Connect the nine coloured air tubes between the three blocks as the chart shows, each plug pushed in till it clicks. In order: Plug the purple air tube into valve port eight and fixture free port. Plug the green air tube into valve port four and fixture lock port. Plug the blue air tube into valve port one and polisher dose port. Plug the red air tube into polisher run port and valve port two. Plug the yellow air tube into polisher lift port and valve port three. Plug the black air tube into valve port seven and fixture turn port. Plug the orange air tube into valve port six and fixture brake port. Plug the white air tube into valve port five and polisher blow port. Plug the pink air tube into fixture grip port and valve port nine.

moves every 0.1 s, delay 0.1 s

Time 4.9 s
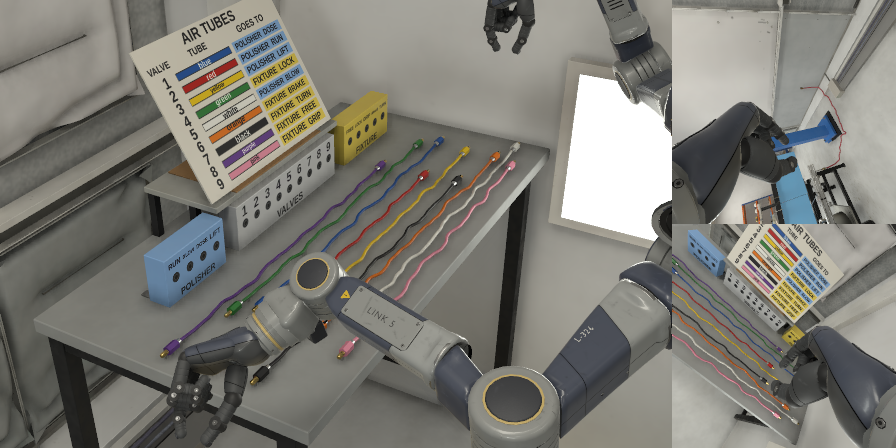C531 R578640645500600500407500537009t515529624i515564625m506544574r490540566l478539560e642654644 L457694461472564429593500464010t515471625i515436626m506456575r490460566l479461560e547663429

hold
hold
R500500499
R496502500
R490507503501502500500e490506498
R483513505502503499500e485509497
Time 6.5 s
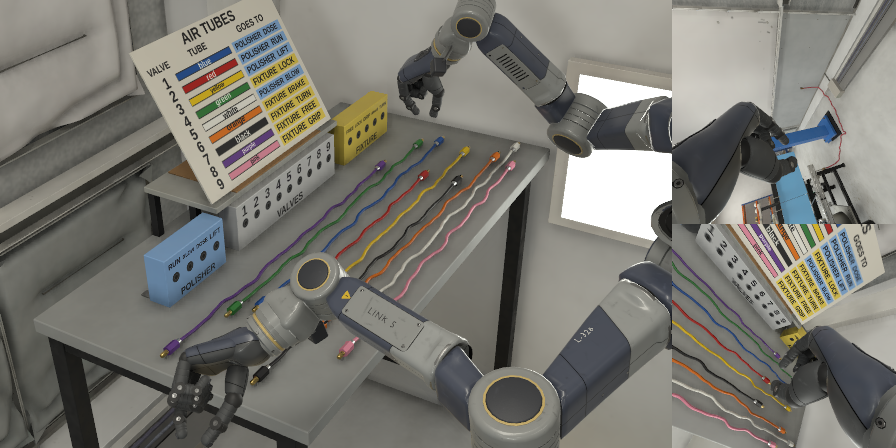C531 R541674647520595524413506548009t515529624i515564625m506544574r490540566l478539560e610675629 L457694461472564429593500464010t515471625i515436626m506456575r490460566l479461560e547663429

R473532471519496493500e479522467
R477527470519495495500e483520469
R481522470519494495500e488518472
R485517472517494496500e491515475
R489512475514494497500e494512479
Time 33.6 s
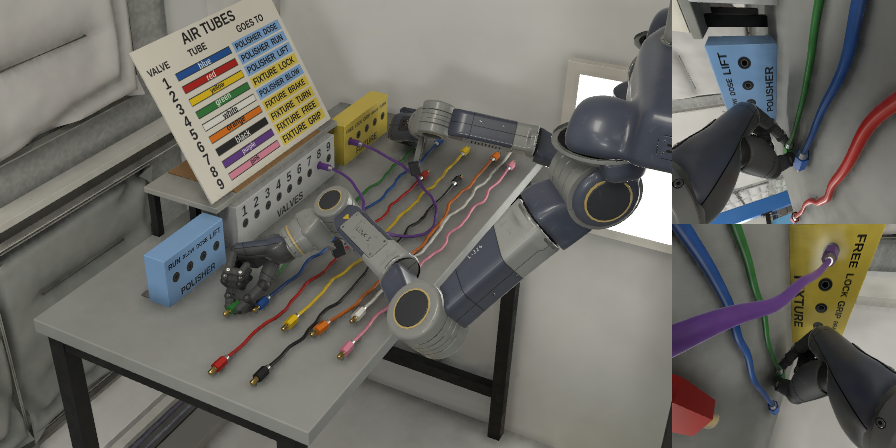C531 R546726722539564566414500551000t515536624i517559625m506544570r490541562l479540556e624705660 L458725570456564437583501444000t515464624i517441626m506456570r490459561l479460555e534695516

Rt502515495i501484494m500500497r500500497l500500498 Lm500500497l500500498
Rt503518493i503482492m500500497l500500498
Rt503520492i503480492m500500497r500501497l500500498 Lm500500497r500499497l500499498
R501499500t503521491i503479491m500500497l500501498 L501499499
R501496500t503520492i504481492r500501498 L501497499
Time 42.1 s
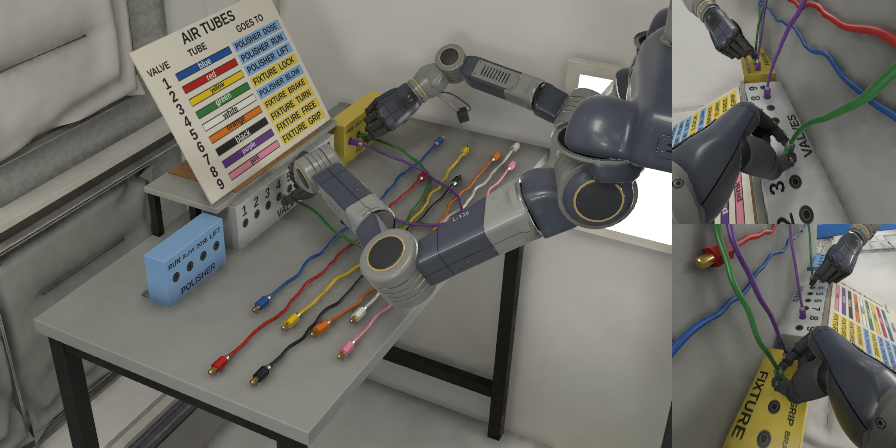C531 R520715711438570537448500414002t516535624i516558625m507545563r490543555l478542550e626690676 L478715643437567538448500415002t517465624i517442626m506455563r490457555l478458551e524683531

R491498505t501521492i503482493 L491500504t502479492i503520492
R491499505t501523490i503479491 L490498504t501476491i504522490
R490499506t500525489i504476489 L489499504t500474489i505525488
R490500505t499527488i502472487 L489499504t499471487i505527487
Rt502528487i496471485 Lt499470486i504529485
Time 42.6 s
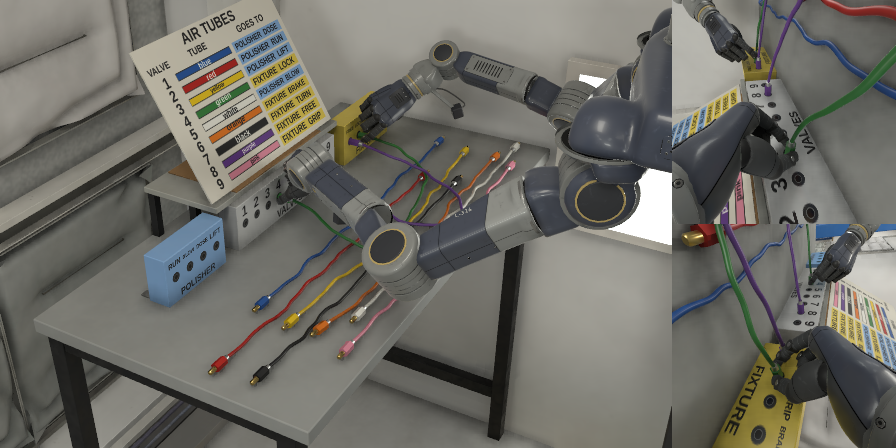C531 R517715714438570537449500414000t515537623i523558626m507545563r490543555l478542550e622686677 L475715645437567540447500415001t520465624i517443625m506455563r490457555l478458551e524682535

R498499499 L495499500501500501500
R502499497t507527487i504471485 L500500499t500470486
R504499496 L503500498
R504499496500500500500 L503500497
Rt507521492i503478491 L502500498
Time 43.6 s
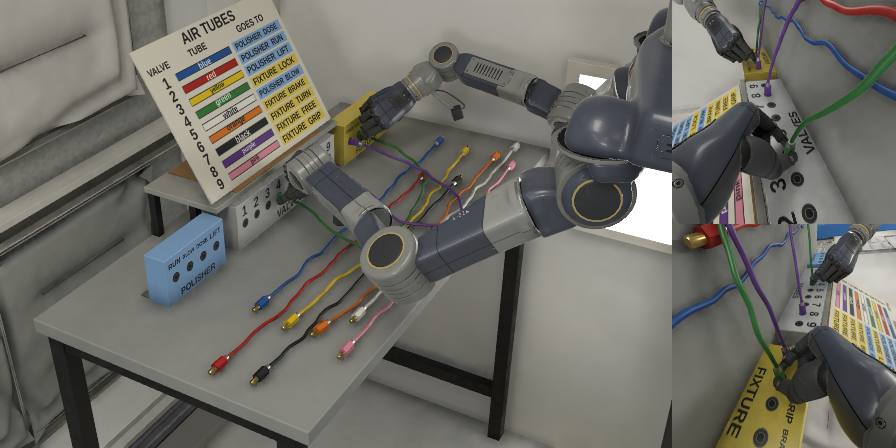C531 R517715713439570537449500414001t514536624i516558625m507545563r490543555l478542550e623687677 L476715645437567540446500416001t518465624i516443625m506455563r490457555l478458551e524683533

Rt507522491i504479491
Rt507524490i504478490 L501499499
hold
hold
Ri502477489
L501499499
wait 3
Rt505517494i501483493 Lt501478492i503521491
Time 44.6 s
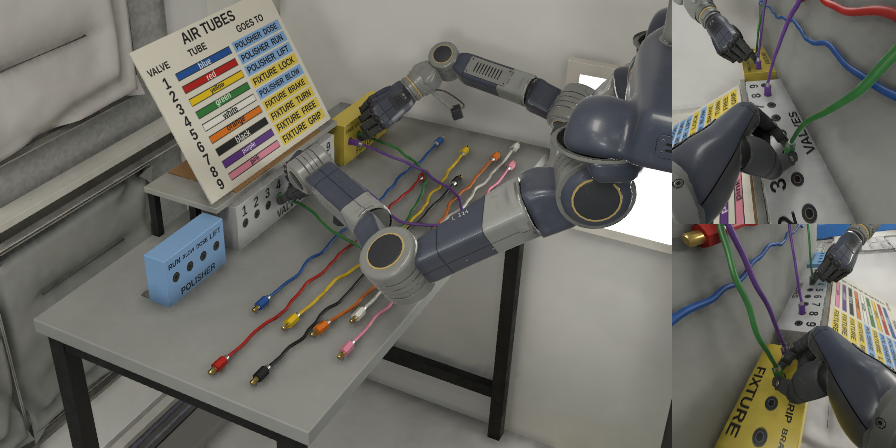C531 R517715713438570537449500414001t515536624i518558625m507545563r490543555l478542550e623687677 L476715644437567540446500416001t518465624i516443625m506455563r490457555l478458551e524683533

Rt502505499i500495499 Lt500494498i501506498
Rt500499500i500501500 Lt500501500i498499500
Rt500498500i500502500 Lt499502500i493498500
Rt500497500i500503500 Lt500503500i497497500
Rt500497500i500503500 Lt500504500i499496500r500500501
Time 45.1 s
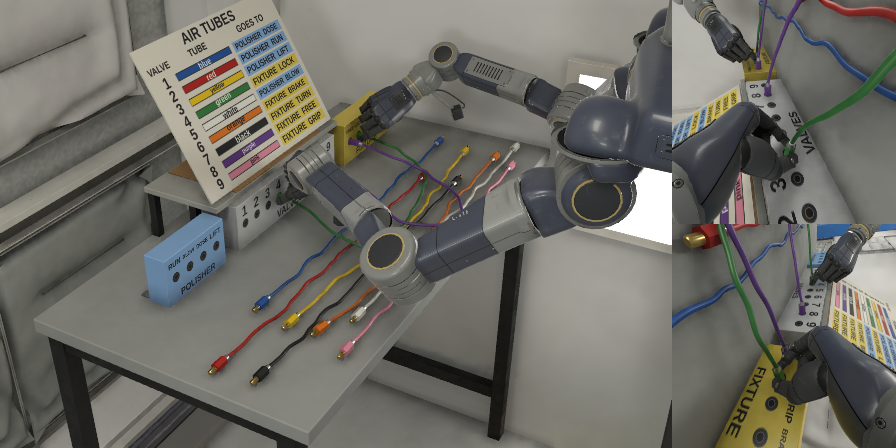C531 R517715713439570537449500414004t515533624i518561626m507545563r490543555l478542550e623687677 L476715644437567540446500416005t518468624i516440626m506455563r490457555l478458551e524683533

Ri500503500 Lt499503500i499496500m500499504r500501502l500501501
Rt500498500i499502500m500499505r500499502l500499501 Lt498502500m500500505r500502506l501502505
Rm500499506r500498506l501498505 Lm500503506r500504505l500502504
Rm500499506r500498506 Lt498500500m500502506r500502506l501502504
Ri499501500 Lm500500504r500500504l500501504
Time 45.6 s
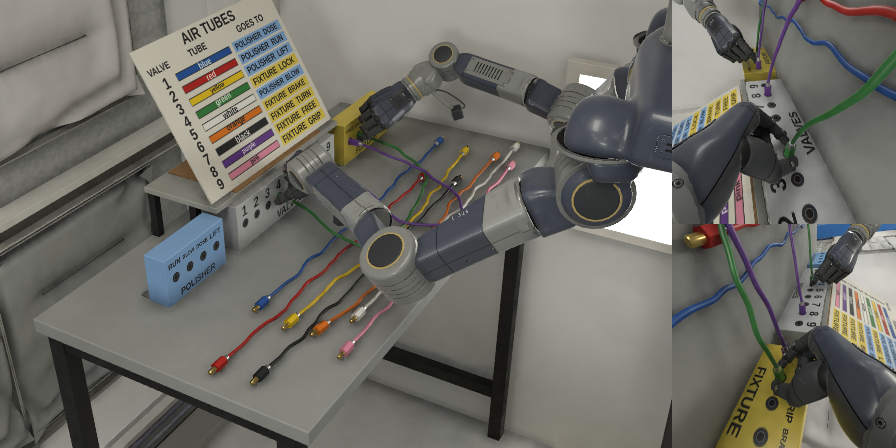C531 R517715713439570537449500414008t515530624i517563626m507544568r490542559l478540553e623687677 L476715645437567540446500416010t516471624i515436626m507457569r490460561l478460555e524683533

L500499499m500499504r500499503
R502496498l500500501 L500497499r500500502l500499503
R504490497 L503490498t498500500r500500502l501500502
R507484496500501500500m500500502r500500502l500500502 L506483495500499500500m500500501
R511479495500503500500i499500500r500499503 L509479489500497500500t499500500r500500501
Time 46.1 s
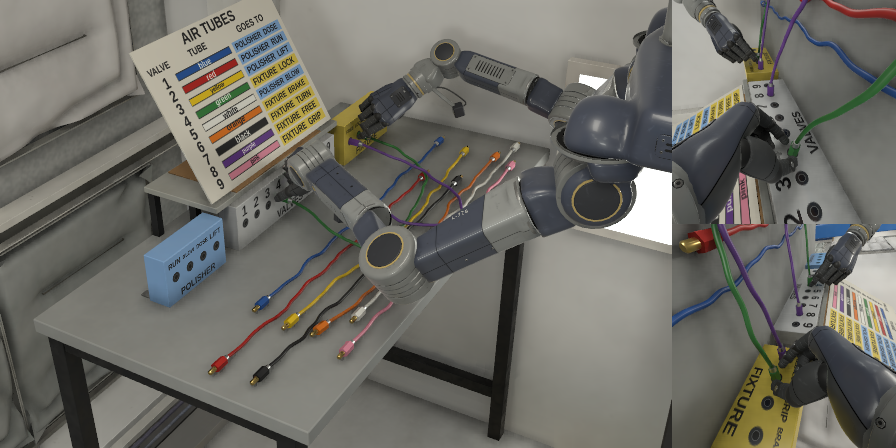C531 R518712712438570537449500414009t515530624i516564626m507543569r490541562l478540556e624687677 L476712644437567540447500415010t515471624i515436626m507456573r490460565l479461559e524682533

R515479496500506500500m500500502 L510478484501494501500
R517483498501511500500m500500502r500500502l500500502 L508482479501489502500
R516487500501515500500m500500502r500500502 L505486475501485502500
R514491502501517500500m500500502 L501489475501483503500
R512494504501517500500 L498491476502482503500
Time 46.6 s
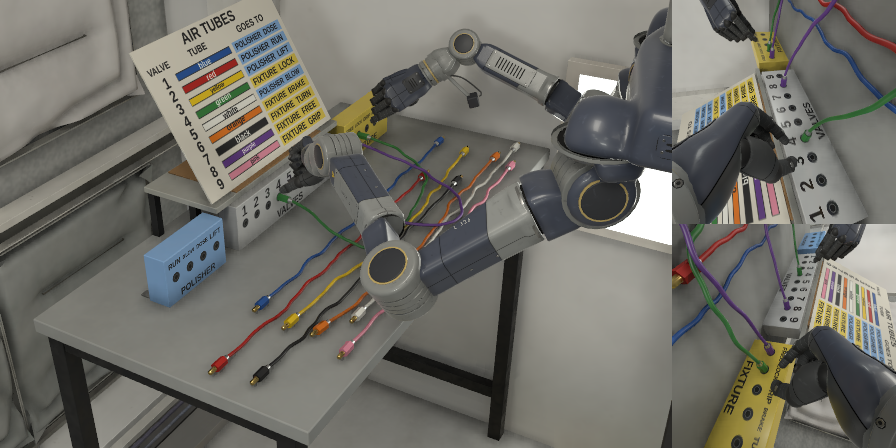C531 R526703712447569549433501426009t515530624i515565626m507543573r490541566l478540559e632691677 L479702633428564528464500407010t514471624i515436626m507456574r490460566l479461560e524682523

R511495505501517501500e511506497 L496492476502481502500
R512495505501518501500 L495493476502481501500
R513496505501518500500 L496494475502482501500
R513497504501518500500 L497496474501482502500
R513497504501518500500 L497497474501481501500
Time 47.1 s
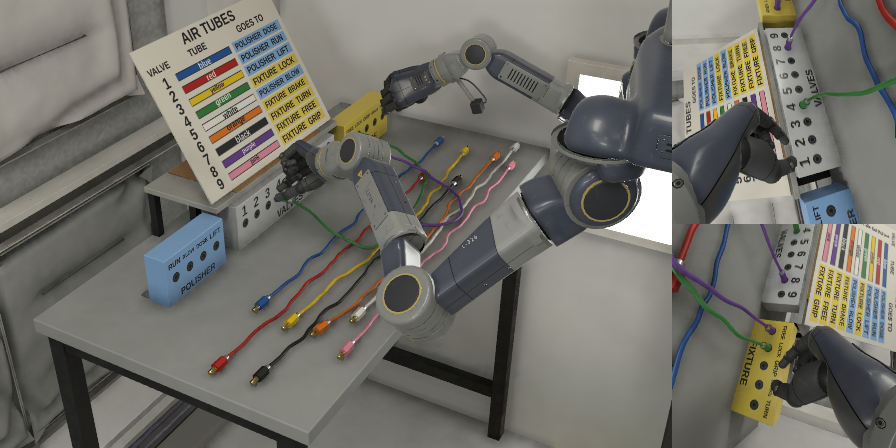C531 R533701716466568565412502452009t515530624i515564626m507543574r490540566l478540559e638695674 L476699619421561504497504400010t514471624i515436626m507456574r490460566l479461560e530691520

R514498504501518500500 L498498475501481500500
R514499505501518500500 L498499475501482500500
R513500505501518500500 L498500474501482500500e504505502
R513500504501518501500 L498501474500482500500
R513501504501518500500 L497503474500482500500
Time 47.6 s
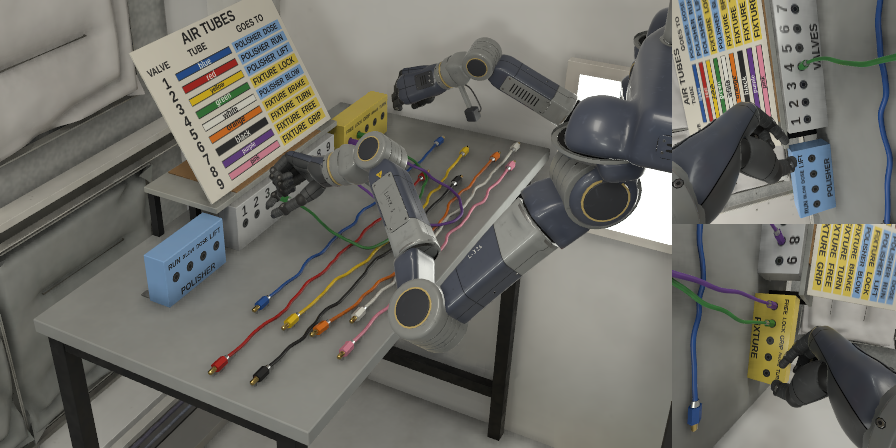C531 R541701719489567573401502484009t515530624i515564626m507543574r490540566l478540559e638700669 L474698604424561479532506405010t514471624i515436626m507456574r490460566l479461560e534696520

R514502505501518500500 L497505475500481499500
R514504505502518500500 L497506474500481498500
R514505506502518500500 L497508474500482498500
R513507505501517500500 L497510474499482498500
R513511505501517500500 L497514474499482498500
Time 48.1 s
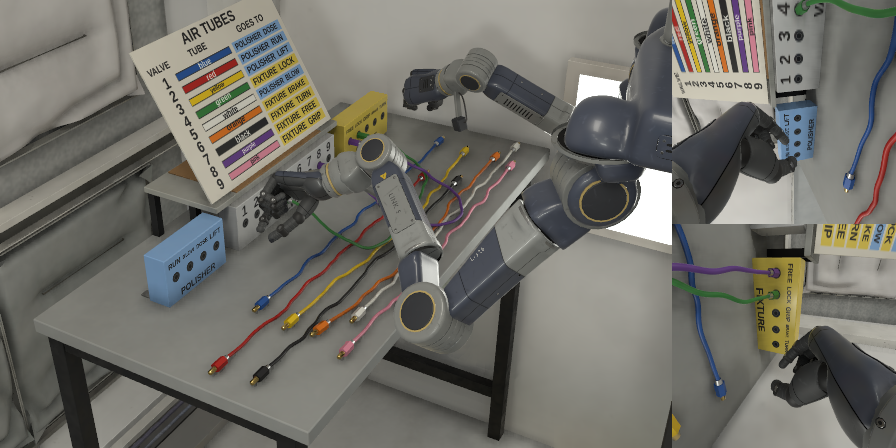C531 R550703722514566574402501518009t515530624i515564626m507543574r490540566l478540559e635704665 L471702590438563454562505422010t514471624i515436626m507456574r490460566l479461560e537699522

R513516505501518500500 L496518474499482498500
R513521506501517500500e496503494 L496522476499483498500
R511522505501515500500e497503495 L497524478499485498500
R509517504501511500500 L499519484499489498500
R505510502501506500500 L500512490499493499500
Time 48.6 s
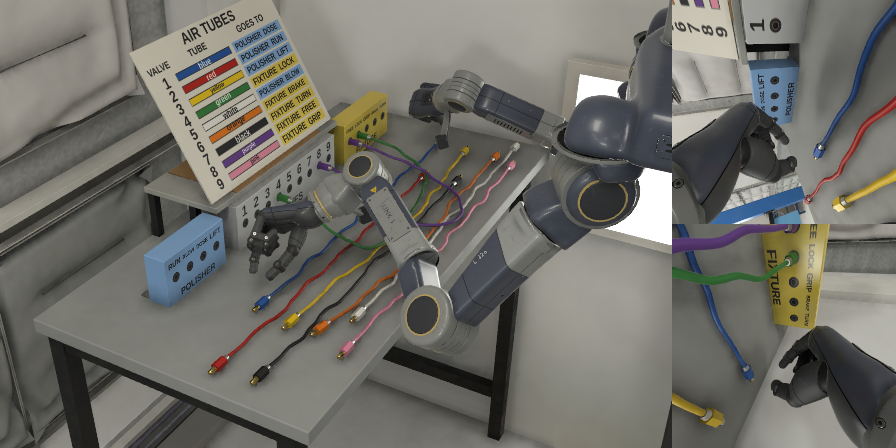C531 R557714724536565567412500547009t515530624i515564626m507543574r490540566l478540559e633706661 L469714576458565437584501445010t514471624i515436626m507456574r490460566l479461560e539701524

R503505500501503500500 L500505495499496500500
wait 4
L501499499
R501499500
hold
R501500500
hold
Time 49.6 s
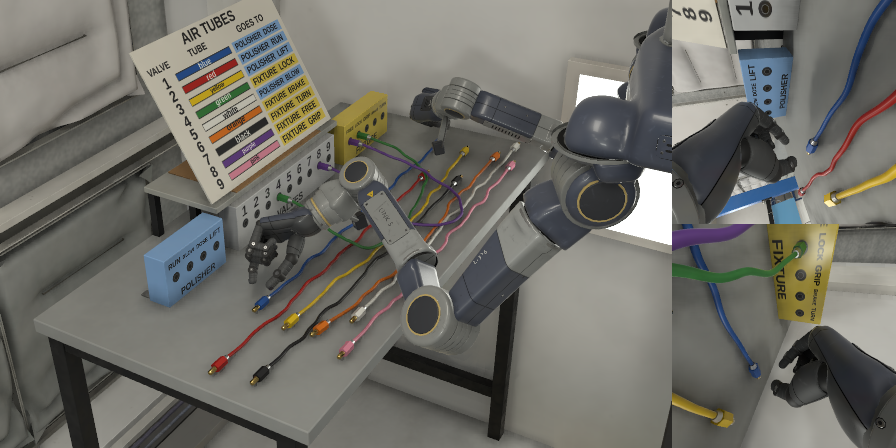C531 R558716725539564566414500551009t515530624i515564626m507543574r490540566l478540559e632707660 L469716574461564434586500449010t514471624i515436626m507456574r490460566l479461560e540702525

hold
L500500499t500499500i500502499
R501499499 L499501495t501495500i501507500
L497503491
L494505486t500495500e502500490
L492506482t500496500i500503499
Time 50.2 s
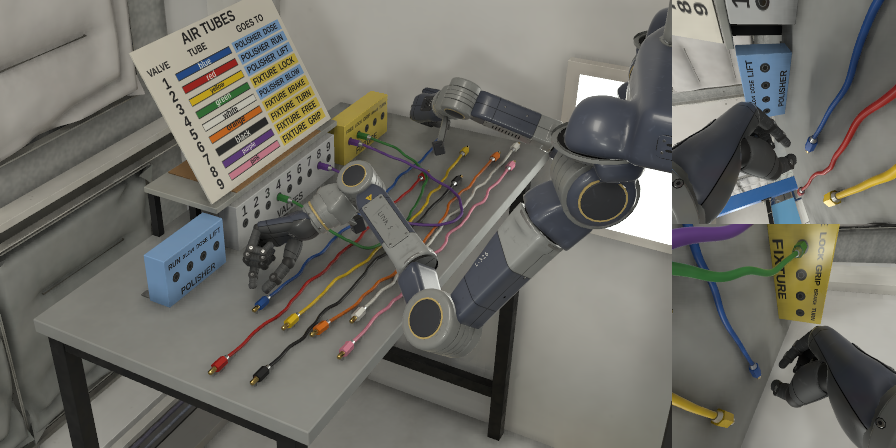C531 R558716725539564566414500551009t515530624i515564626m507543574r490540566l478540559e632707660 L468717572461564434586500449003t515467624i516442626m507456574r490460566l479461560e540702524

L492506482t500496499i501506498
L494507486t500498500i500501500
L497509491t500497499i500504499
L500510496t501493498i501507498m500500497r500500497l500500498
L501511499t500500501i500498500m500500501r499500500l500499500
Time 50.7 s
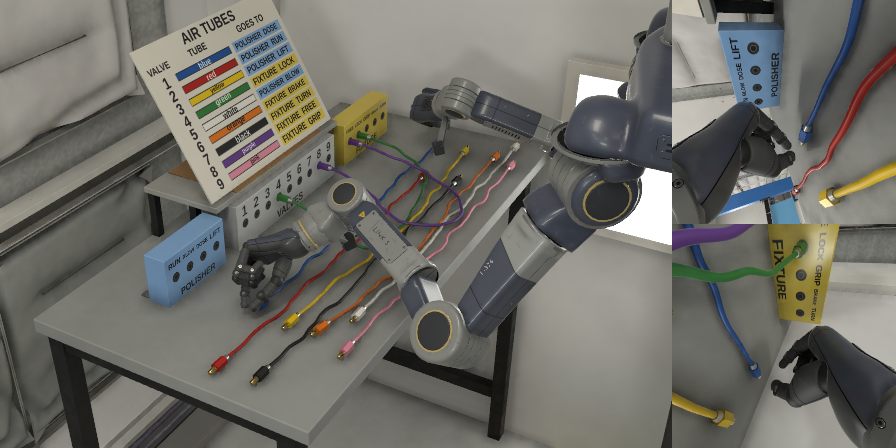C531 R558716725539564566414500551009t515530624i515564626m507543574r490540566l478540559e632707660 L464722565461564434586500449000t515461624i517448624m507456573r490460565l479461559e543704518

L501510499r500500501l500499500
L501508499l500500501
L501506500t500501500
hold
hold
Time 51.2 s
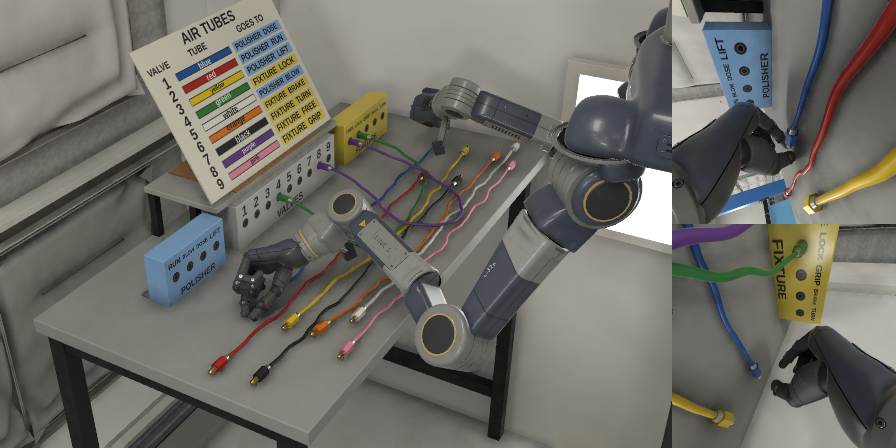C531 R558716725539564566414500551009t515530624i515564626m507543574r490540566l478540559e632707660 L464726565461564434586500449000t515463625i516444625m507456575r490460566l479461560e544705518

hold
Lt500505500i499495501
L500500499t500509500i499489501
L500499499i498487500
Li499488500
L501498499i499495500
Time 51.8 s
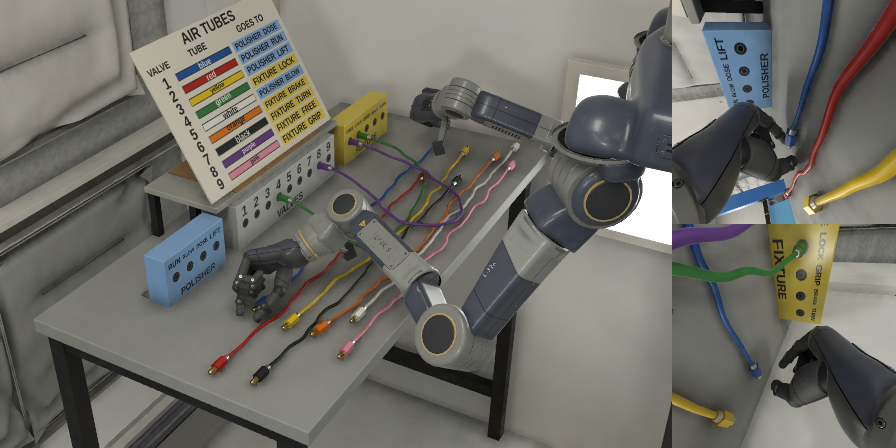C531 R558716725539564566414500551009t515530624i515564626m507543574r490540566l478540559e632707660 L464726565461564434586500449011t515470625i515434625m507456575r490460566l479461560e544705519

Li500501500
Li500504500
L501499500
R501501499 L502500503
R501503499 L504500505
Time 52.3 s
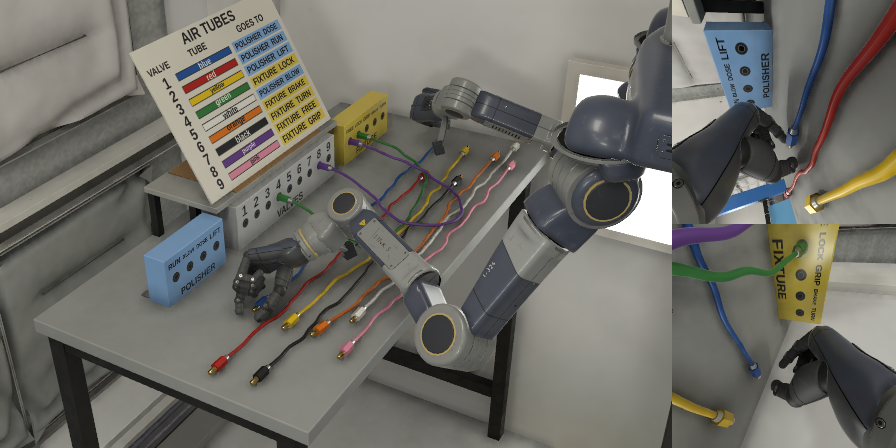C531 R558716725539564566414500551009t515530624i515564626m507543574r490540566l478540559e632707660 L464725565461564434586500449012t515472625i515434626m507456575r490460566l479461560e544705519

R501505499 L506499508i500501500
R501505499 L507499510
R501505500 L506499510
R501506500 L506499510
R501506499 L506499510
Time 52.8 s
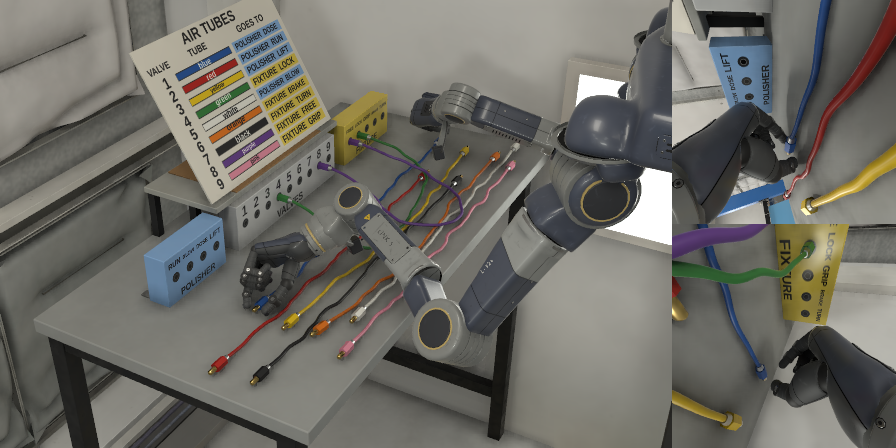C531 R558719725539564566414500551009t515530624i515564626m507543574r490540566l478540559e633707659 L467725570461564434586500449011t515472625i515435626m507456575r490460566l479461560e544705521

R501506499 L506500509
R501509499 L505501506
R501512499 L503501503
R501511499 L502501501
R501508499 L501501500
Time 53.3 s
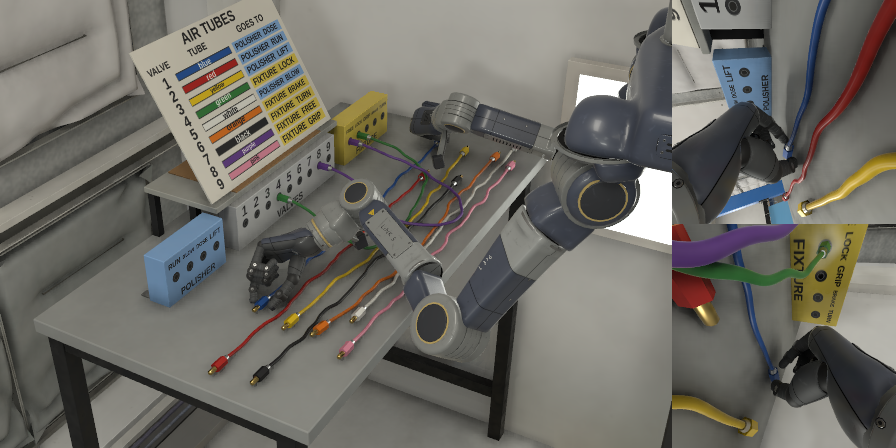C531 R558725725539564566414500551009t515530624i515564626m507543574r490540566l478540559e634709657 L469726574461564434586500449011t514472625i515435626m507456575r490460566l479461560e543705524

R501505499
hold
R500500499499500500500
Lt501500500
hold
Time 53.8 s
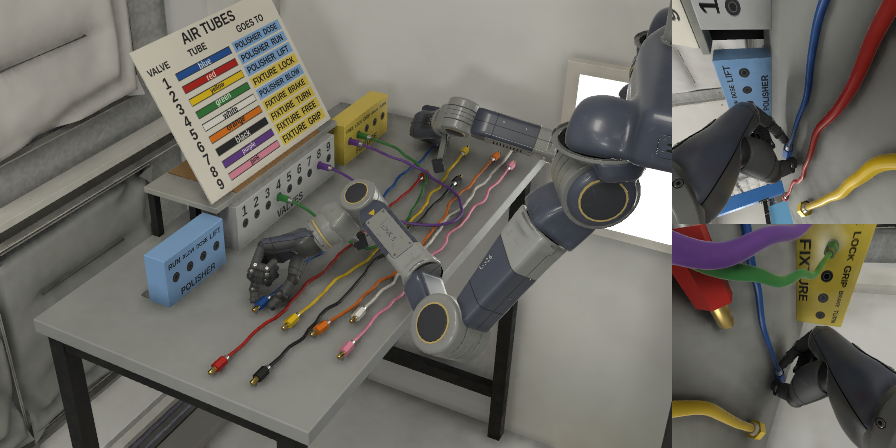C531 R558726725539564566414500551009t515530624i515564626m507543574r490540566l478540559e634709656 L469726574461564434586500449011t514472624i515435626m507456575r490460566l479461560e543705524

Rt500504500i500495500 Lt501495500i501505500
Ri500494500
R501500500t500504500i501493500 Lt501494500i501506500
Rt500504500i501492499 Lt501495500i501507500
Rt500504500i501492499 Lt500495500i501507500
Rt500504499i501492498 Lt500495500i501508500
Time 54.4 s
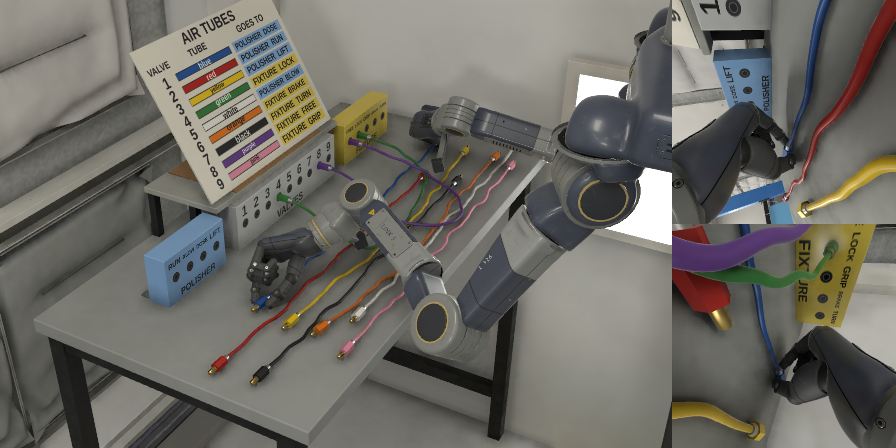C531 R558726725539564566414500551003t515533624i515560626m507543574r490540566l478540559e634709656 L469726574461564434586500449004t515466625i515438626m507456575r490460566l479461560e543705524

Rt502513495i503485494m500500498r500500497l501500498 Lt500495498i501508497
Rt502521492i504477490m500500497 Lt502487495i503516494m500500497r500500497l500500498
Rt503523491i505477490m500500497r500500497l501501497 Lt503479491i505524489l501500497
Ri503476489m500500497r500500497 Lt503477490i505525489m500500497r500500497
Rm500500497l501500498 Lt503477491m500500497r500500497l501499497
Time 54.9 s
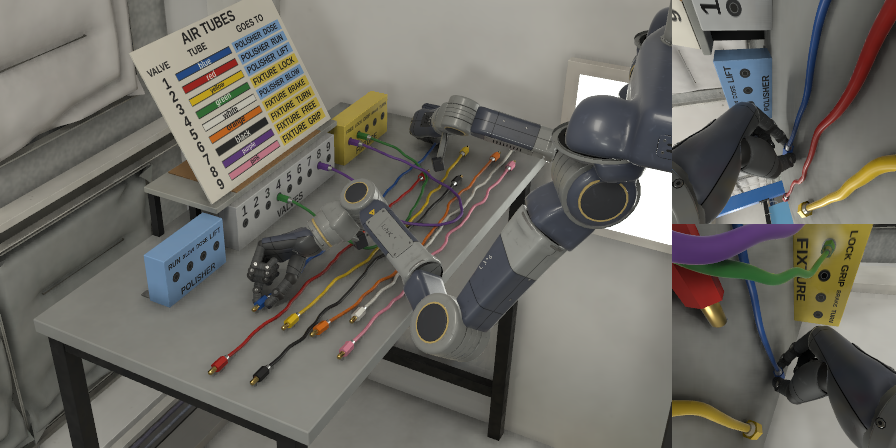C531 R558725725539564566414499551000t514535624i519558626m507543571r490540563l479540557e634709657 L469726574461564434586500449001t515465624i516441626m507456572r490460564l479461558e543705524

Rt504520492i504479491m500500497r500500497l500500498 Lm500500497r500500497
Rt504522491i504477490m500500497r500500497l500500498 Lm500500497r500500497l500500498
Rm500500497l500500498 Lm500500497r500500497l500500498
Rm500500497r500501497l500501498
Rm500500497l500501498 Lm500500497r500499497l500499498
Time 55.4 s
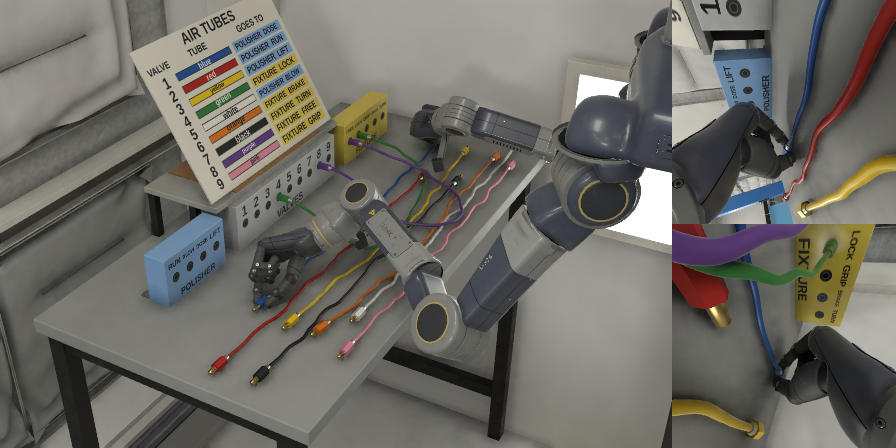C531 R559725725539564566414500551000t515535624i517558626m507543567r490540559l479540554e634709656 L469726574461564434586500449001t515464624i516442626m507456568r491460560l479460554e543705524

L501500499
R500499498m500501498r500501498l500501498 L501498499m500500497l500499498
R500496498 L500495499m500500497r499499499
R501491499 L500490499t502484494i503518493r499499499e494495499
R501487500t504515495i500483493m500501499r500502499 L501487499t501489497i502512496m500499498l500499499
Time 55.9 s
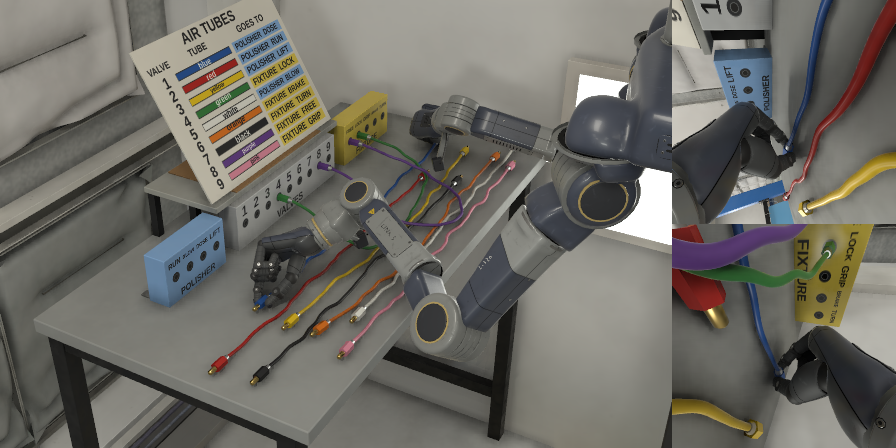C531 R558725725539565566414500551001t514535624i518558626m507544563r490542556l478542551e634709657 L469725574461564434586500449001t515464624i516442626m507456564r490459557l479459552e543704524

R501490500t504509497i499488496 L501490499r500499499
R501495499i500489496
L501499499r500499499
L501500499
hold
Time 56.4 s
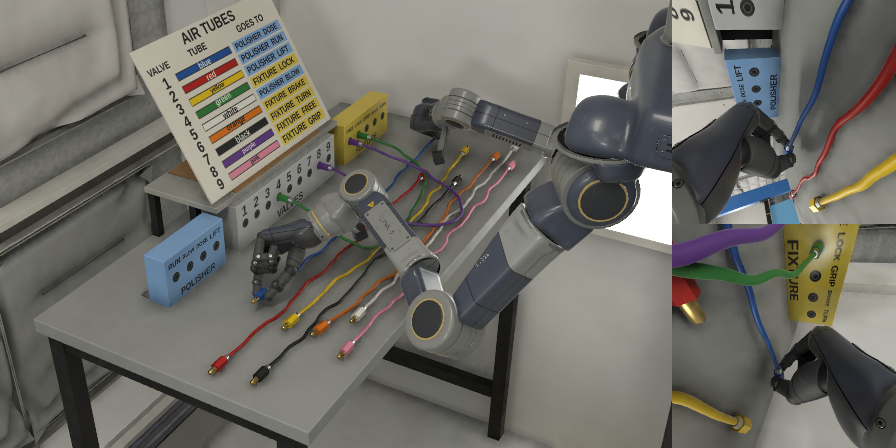C531 R558722725539565566414500551002t517534624i516558626m507545562r490543555l478542550e633708658 L469721574461564434586500449002t515465625i516442626m507455562r490458556l478458551e541703524

R501498499t500514496i502486495m500500501 L501498499t502485495i502515495
R502493499 L502493499t502484495
R504485498 L504485498i503516494
R508475496i503485495 L508476496
R515469491e504498505 L515470491500501500500
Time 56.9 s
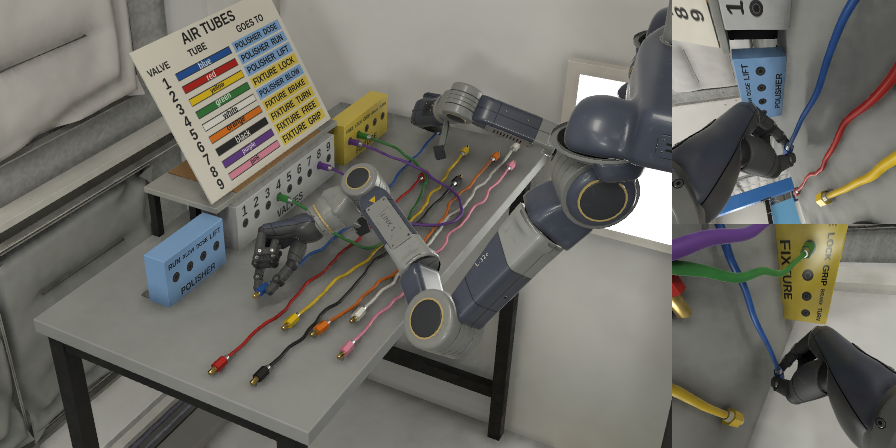C531 R560715724539565566414500551002t517534624i516558626m507545563r490543555l478542550e633708658 L471716573461564434586500449002t515465625i516442626m507455562r490457556l478458551e540702524

R526470485500498500500e513503499 L526470486500502500500
R532476479500496500500t501517494i503482493 L534476483500504500500t502482494i503518493
R532483475500493500500t501520492i503479491 L535483482500507500500t502478492i503522491
R521487474500491499500t502523491i503476489 L527488486500509500500t503475490i504525489e516508482
R498487474500489499500t502525489i500472486 L509488495500511500500t503473488i501528486
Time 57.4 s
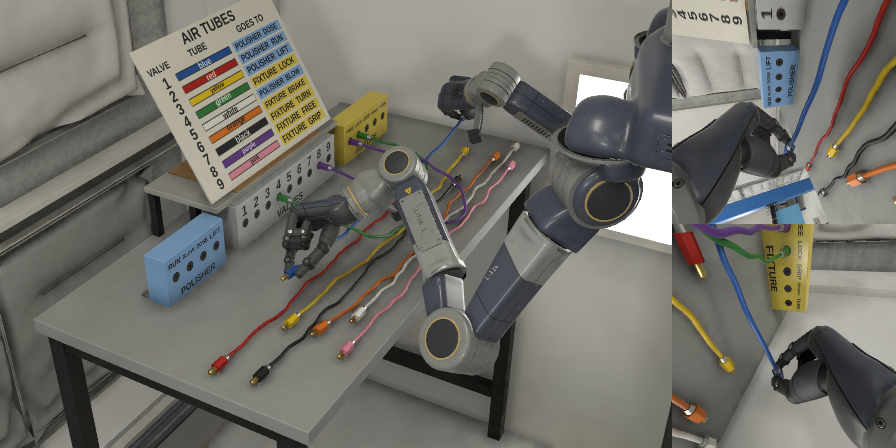C531 R572704714533565569410499543000t516536624i525557626m507545563r490543555l478542550e640711654 L485704566455565438581501441000t515464624i523442626m507455562r490457556l478458551e546706517

R477487474500488499500t506527488i497470484 L492487504499512499500t506472487i498530484
R463487474500487500500t508527488i504470485 L482487510499513499500t509472487
R458487473500486500500t507520492i503479491m500500499 L479487512500514500500t508479492i503522490r500499500
R458489470500486500500t505514496i502486495e477486518 L480488511501514500500t508480492i503521491
R459491468500486500500t504516494i501483493 L482490510501514500500t506476490i505524490
